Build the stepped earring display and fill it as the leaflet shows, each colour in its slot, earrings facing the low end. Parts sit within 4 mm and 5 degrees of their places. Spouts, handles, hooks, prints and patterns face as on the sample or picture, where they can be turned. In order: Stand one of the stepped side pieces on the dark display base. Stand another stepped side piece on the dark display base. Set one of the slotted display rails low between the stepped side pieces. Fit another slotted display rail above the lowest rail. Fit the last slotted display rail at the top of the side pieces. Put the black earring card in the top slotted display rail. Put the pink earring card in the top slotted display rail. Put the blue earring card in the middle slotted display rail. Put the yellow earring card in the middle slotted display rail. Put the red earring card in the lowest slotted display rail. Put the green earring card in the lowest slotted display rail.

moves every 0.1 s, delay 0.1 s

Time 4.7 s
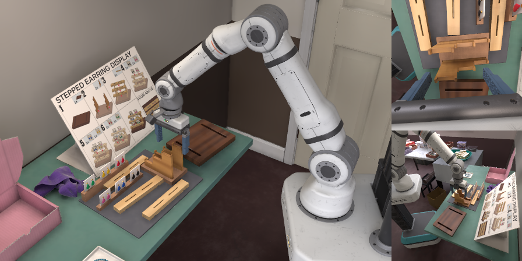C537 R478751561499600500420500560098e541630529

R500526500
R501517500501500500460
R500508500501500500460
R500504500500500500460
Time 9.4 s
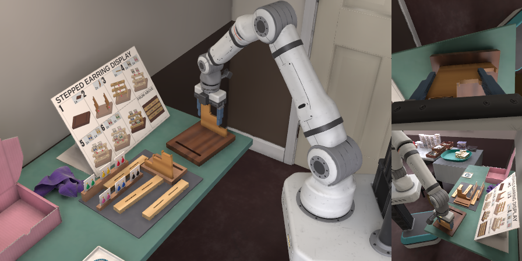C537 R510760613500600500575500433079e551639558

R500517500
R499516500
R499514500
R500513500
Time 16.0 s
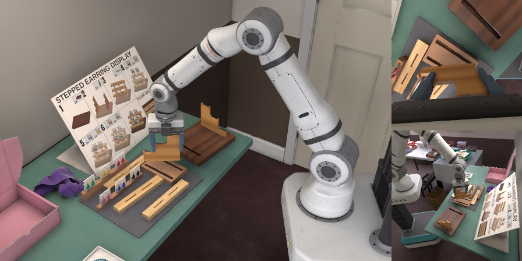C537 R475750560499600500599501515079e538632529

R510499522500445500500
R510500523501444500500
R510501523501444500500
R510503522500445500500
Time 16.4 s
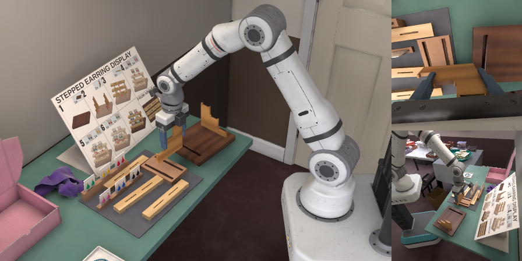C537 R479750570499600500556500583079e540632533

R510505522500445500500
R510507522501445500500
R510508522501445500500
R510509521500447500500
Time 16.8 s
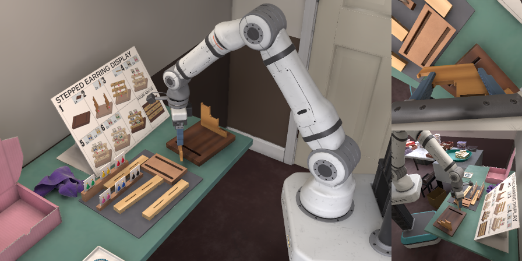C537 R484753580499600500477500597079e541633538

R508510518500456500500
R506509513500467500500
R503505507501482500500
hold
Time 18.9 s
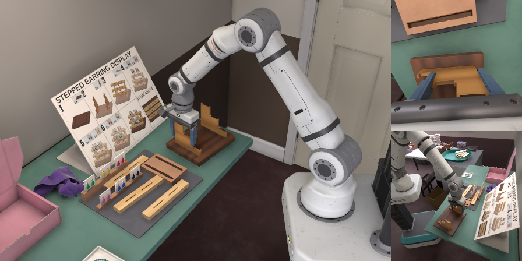C537 R487762587500600500425500566079e538639546

R501503499500500500500
R501501499
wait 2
R501501499500500500513
hold
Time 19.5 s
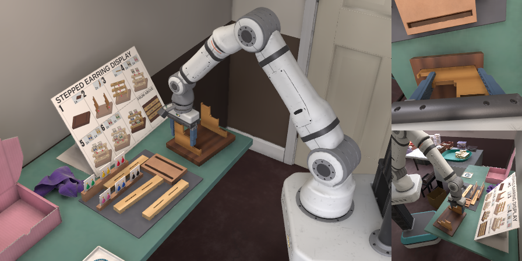C537 R487762587500600500425500566079e539639545

hold
hold
R500495500
R500485501
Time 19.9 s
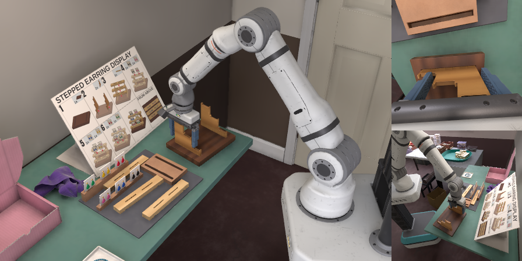C537 R487762586500600500425500566092e539639545

R500473501
R500463500
R500462500
R500468500
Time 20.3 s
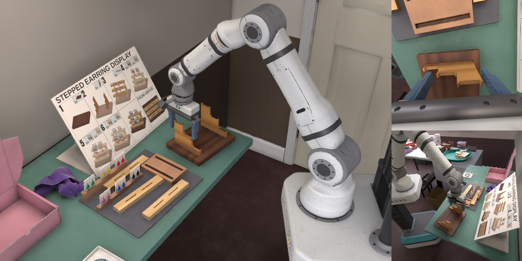C537 R487752587500600500425500566092e543634542

R498479494500500500460
R496489482500500500460
R494499468500499500460
R491509456500498500460
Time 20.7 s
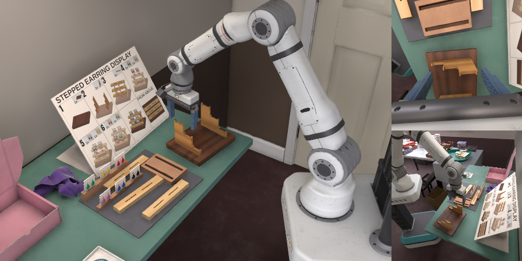C537 R486742583499600500425500566089e547630537

R490516449500498500466
R490520448
R490522449499498500500
R490523450
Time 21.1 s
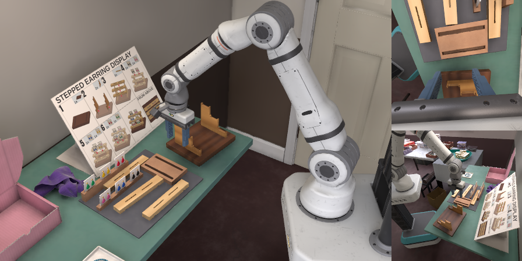C537 R482748563500600501424499565053e544628529

R490523450500498500500
R491524450
R491523451499499500500
R491522454499498500500
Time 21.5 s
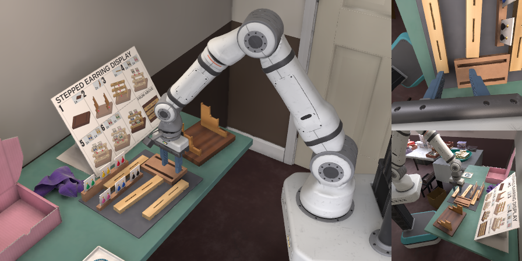C537 R478758541500600501422499563046e537630521

R492518462
R495512474
R498506487
hold
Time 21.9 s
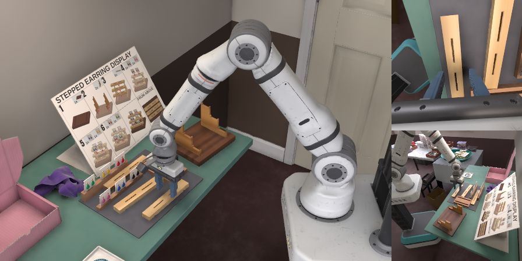C537 R475766524500600500421500561046e530634514

hold
R500500500
hold
R500503500
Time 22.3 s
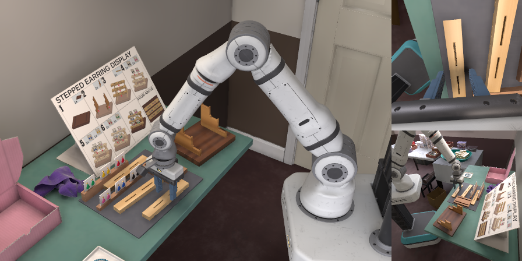C537 R475767523500600500421500561046e530634514

R500508500
R500513500
R500514500
R500510500500499500460
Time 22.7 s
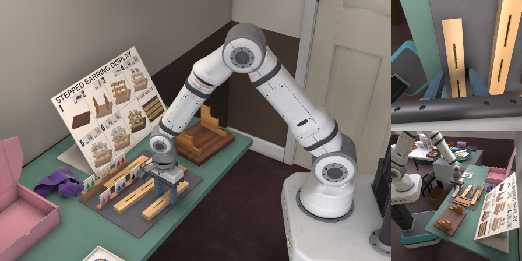C537 R475771523500600500421500561046e528636514

R500506500500499500460
R500502500500500500460
R500500500500500500463
hold
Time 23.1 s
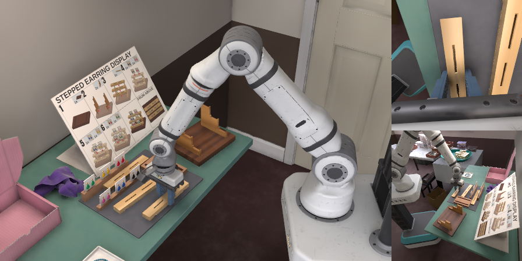C537 R475773523500600500421500561030e526638514

hold
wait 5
R501493501
R502486504
R507481512500501500500
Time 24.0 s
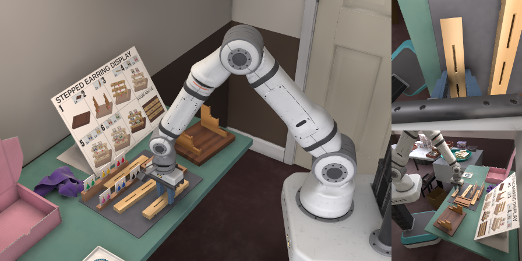C537 R475771523500600500420500560029e527637514

R511479522
R516477531500501500500
R520476536500501500500
R522476541500502500500
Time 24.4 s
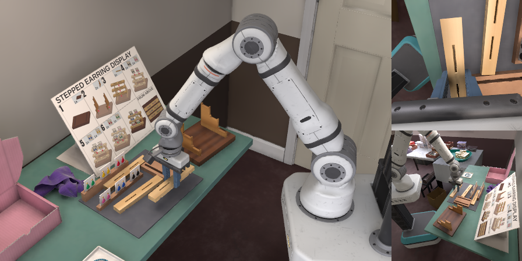C537 R480762534500600499421500562029e535631518

R523477544
R525479546501501499500
R525481547501501499500
R525484548501502500500
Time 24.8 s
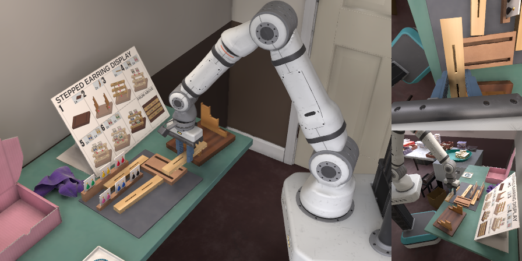C537 R490752553500600500423500563029e546626525

R525488548500502500500
R524492547
R523498544501501499500
R521507539501502499500
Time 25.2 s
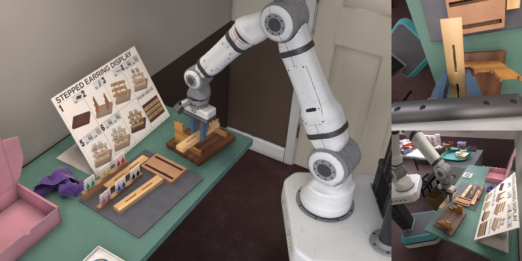C537 R501748574500600499424500565029e553625532

R518514534
R514523527
R510527520
R506524512
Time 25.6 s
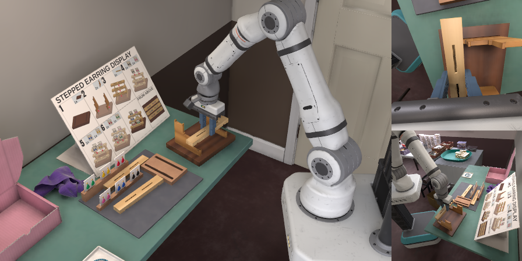C537 R508755588500600500425501566029e553628541

R503517506
R502509502
hold
R500500499500501501500
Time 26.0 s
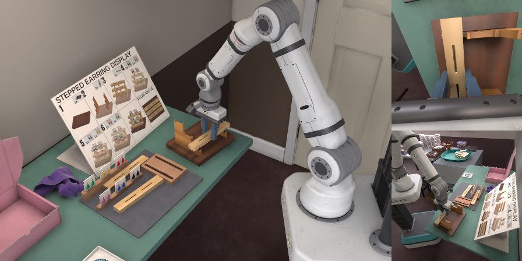C537 R509762590500600500425500566029e551632547

hold
R500499500500500500500
hold
hold
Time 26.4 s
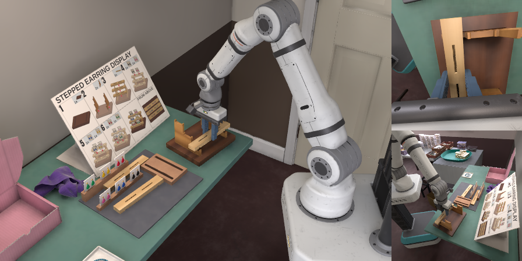C537 R509762590500600500425500567029e551632546

R500500500
R500501500
R500503500
R500506500
R500508499
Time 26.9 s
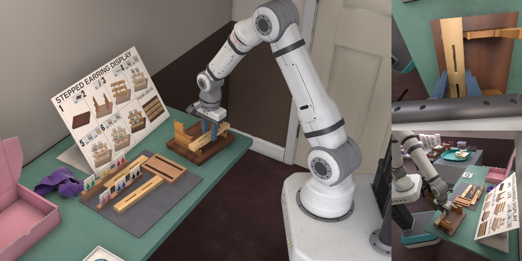C537 R509763590500600500425500567029e550632547

R500509499
R500511500
R500511500
R500506500
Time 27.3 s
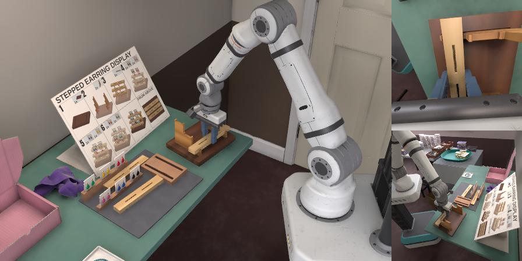C537 R509765590500600500425500566029e549634548

R500502500
R500501500
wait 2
R500501500500499500511
hold
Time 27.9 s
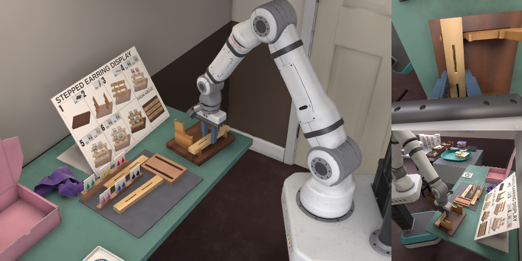C537 R509765590500600500425500566029e549634548

hold
hold
R500500500500500500500
hold
R499494499
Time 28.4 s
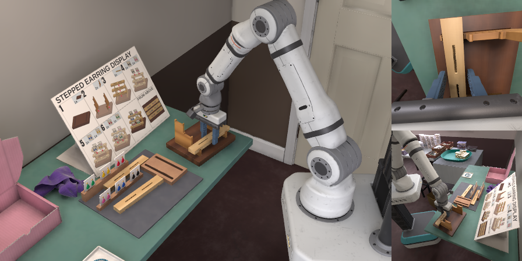C537 R509766590500600500425500566040e549634548

R497486497
R494477493500500500506
R490471489
R485471484
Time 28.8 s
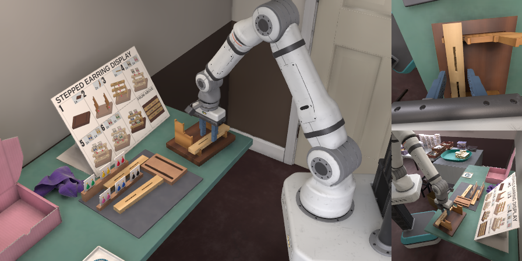C537 R508760588500600500425500566040e551631545

R479474478
R474481473
R469490467
R465499463
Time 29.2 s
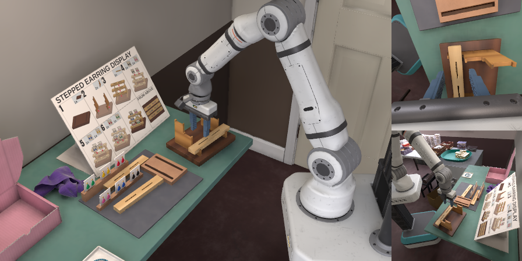C537 R499749579500600500425500566046e552627536

R463505461
R463510460
R463513460
R463516461
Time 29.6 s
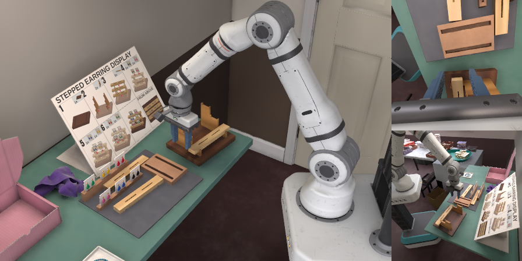C537 R484750562500600500425500566046e543629530

R463518461
R464519462
R465519462
R467518465
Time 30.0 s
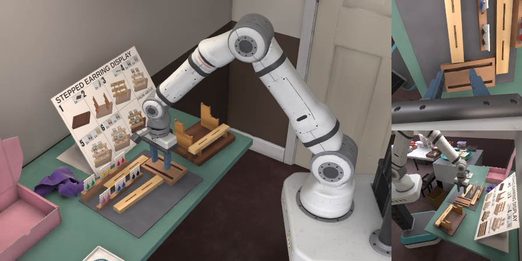C537 R468758545500600500425500566046e531635524

R470517469
R477514475
R485510483
R491505490
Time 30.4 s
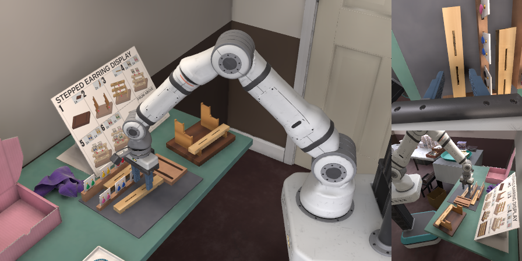C537 R455765531500600500425500566046e521643518

hold
hold
hold
hold
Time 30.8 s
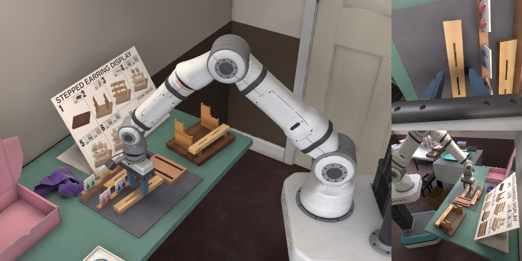C537 R453767529500600500425500566046e519644517

hold
R500505500
R500511500
R500514500
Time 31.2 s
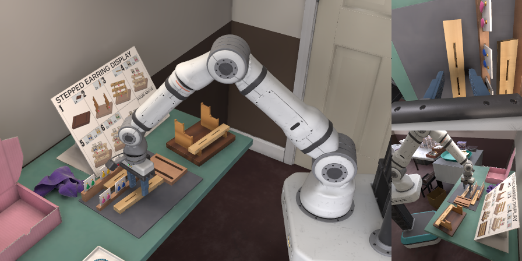C537 R453768529500600500425500566046e519645517

R500513500500500500460
R500508500500500500460
R500504500500500500460
hold
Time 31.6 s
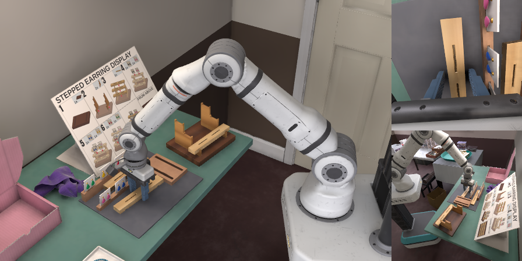C537 R453773529500600500425500566041e517647517

R501500500500500500464
hold
hold
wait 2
R500490500
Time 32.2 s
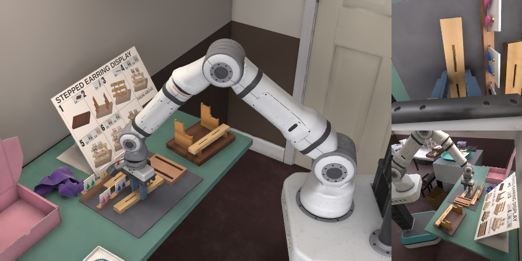C537 R453773529500600500425500566029e516648517

R500481501
R501473502
R504469505
R512466515
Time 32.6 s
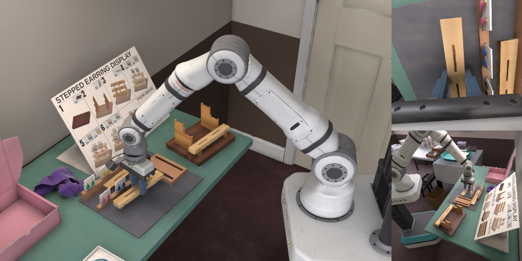C537 R453766529500600500425500566029e520644517

R520466527
R525468535
R528471538
R530474540
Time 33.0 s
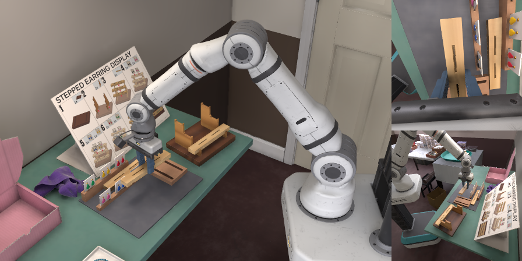C537 R461752540500600499425500566029e530635520

R531476542
R531480542
R531483543
R533486544
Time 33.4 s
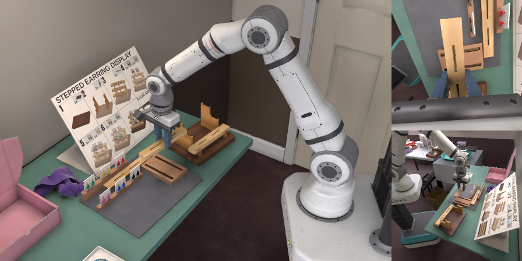C537 R474742557500600499425500566029e542628526

R533490544
R533495545
R533501545
R531509542
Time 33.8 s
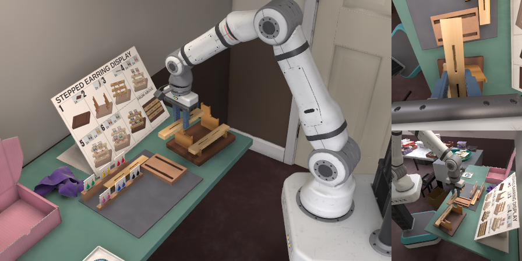C537 R488737577500600499425500566029e550626533

R528517538
R522525530
R516530521
R508526511
